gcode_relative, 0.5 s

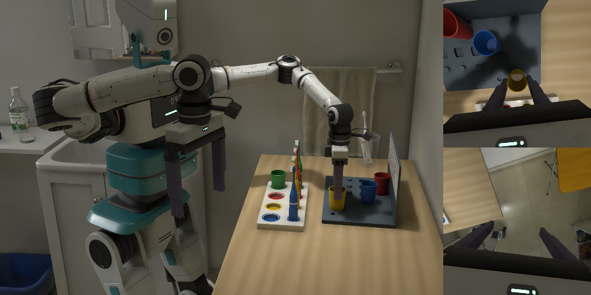R 498 -353 344, 0 0 -100, 0 -100 0, 128. L 503 345 77, 0 0 -100, 44 -90 0, 53. Base. Camera 1112 -1115 816, -55 76 -35, 82 58 -4

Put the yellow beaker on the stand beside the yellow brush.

T2 G91 G1 X-31.4 Y-18.1 Z97.0 A-0.1 B-0.1 C-0.5 S50.1
